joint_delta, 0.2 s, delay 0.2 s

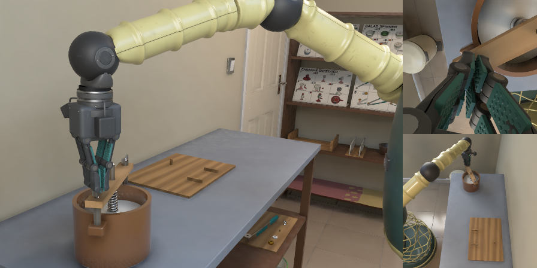R joints 121 -20 53 59 -37 -72 91, 745 378 210, 1 1 -100, -52 -86 -1, 3. Torso joints 642. Base. Camera 338 980 484, 31 -92 -24, -94 -33 4

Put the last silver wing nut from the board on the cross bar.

R510492481499526504791497 T498 B500500500
